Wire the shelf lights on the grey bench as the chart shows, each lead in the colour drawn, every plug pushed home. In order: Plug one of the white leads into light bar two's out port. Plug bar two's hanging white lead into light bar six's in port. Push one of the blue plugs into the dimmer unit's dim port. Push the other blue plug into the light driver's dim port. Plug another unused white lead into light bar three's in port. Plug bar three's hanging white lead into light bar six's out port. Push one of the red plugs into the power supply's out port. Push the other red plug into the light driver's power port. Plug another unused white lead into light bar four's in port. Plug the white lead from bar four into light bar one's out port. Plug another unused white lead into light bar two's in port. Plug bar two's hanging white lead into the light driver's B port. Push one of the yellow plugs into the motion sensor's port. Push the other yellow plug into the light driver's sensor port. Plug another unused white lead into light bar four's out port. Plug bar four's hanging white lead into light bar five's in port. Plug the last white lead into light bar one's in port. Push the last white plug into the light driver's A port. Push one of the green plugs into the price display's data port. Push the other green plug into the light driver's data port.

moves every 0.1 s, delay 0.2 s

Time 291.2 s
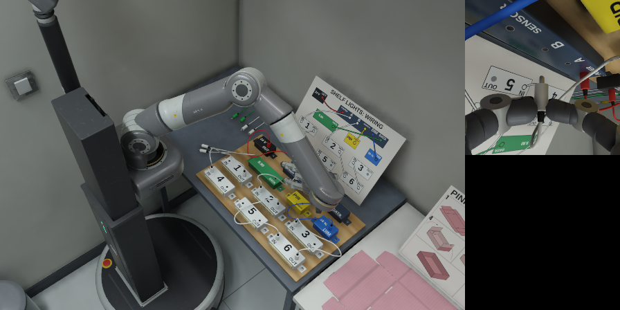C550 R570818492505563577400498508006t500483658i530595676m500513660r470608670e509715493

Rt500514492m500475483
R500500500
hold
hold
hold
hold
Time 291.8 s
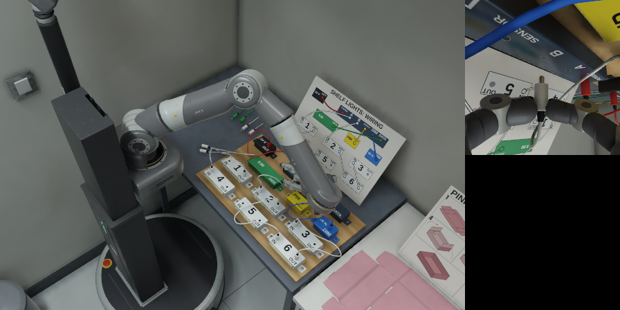C550 R570819492505563577400499508006t500483658i530595676m500513660r470608670e509715493

R499505499500500501500
R498509498499500501500
R499509498
R500507500
R500506500
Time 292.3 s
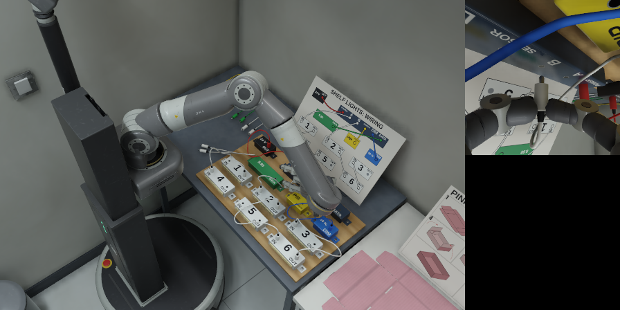C550 R570822492505564577400498508006t500483658i530595676m500513660r470608670e510717493

R500505500
R500504500
R500503500
R500503500
hold
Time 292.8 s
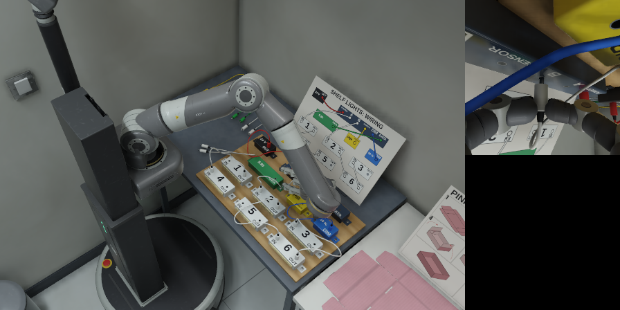C550 R570824492505564577400498508006t500483658i530595676m500512660r470608670e511718492

Rt500516491m500475484
hold
hold
R500503501
R500505501
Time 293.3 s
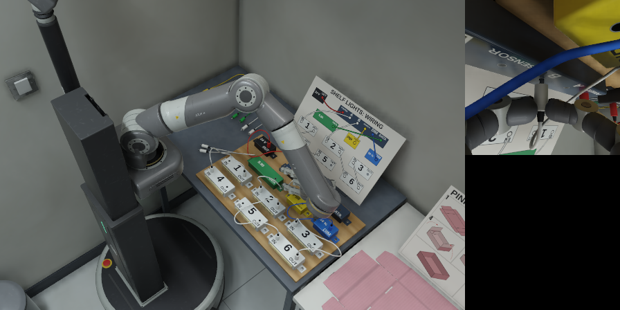C550 R570824492505564577400498508006t500483658i530595676m500513660r470608670e511719492

R500506501
R500506501
R500507501
R500508502
R500509502
